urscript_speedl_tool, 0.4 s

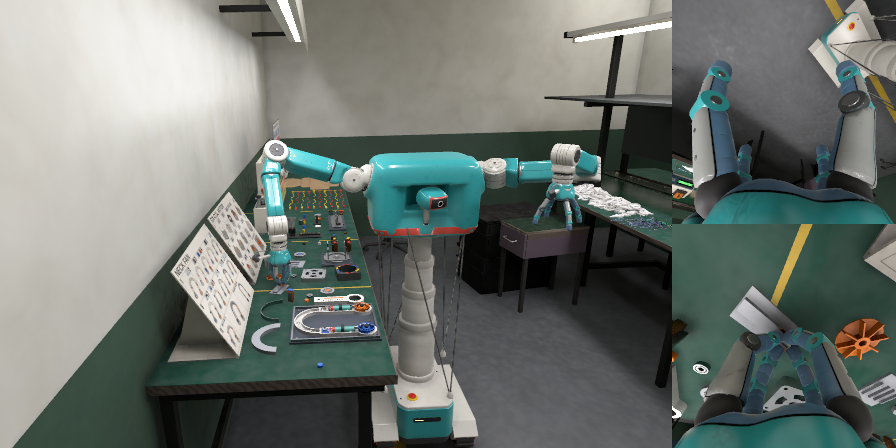R -219 691 1539, 0 100 0, 30 0 95, 9, tips 0 -10 124, 9 0 123, 0 13 124, -9 0 123. L 713 444 1423, 0 100 0, -100 0 -4, 126, tips 0 73 123, 73 0 123, 0 -73 123, -73 0 123. Base. Camera 1516, -1 30 96, 100 2 0

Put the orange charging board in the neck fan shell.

speedl(in_tool([0.001, 0.001, -0.024, 0.00, 0.00, 0.00]), a=5) # right
rq_move(255) # right
set_thumb([0.000, 0.000, 0.000]) # right
set_index([0.000, 0.000, 0.000]) # right
set_middle([0.000, 0.000, 0.000]) # right
set_ring([0.000, 0.000, 0.000]) # right
speedl(in_tool([0.000, 0.000, 0.000, 0.00, 0.00, 0.00]), a=5) # left
rq_move(0) # left
set_thumb([0.000, 0.000, 0.000]) # left
set_index([0.000, 0.000, 0.000]) # left
set_middle([0.000, 0.000, 0.000]) # left
set_ring([0.000, 0.000, 0.000]) # left
set_base([0.000, 0.000, 0.000])
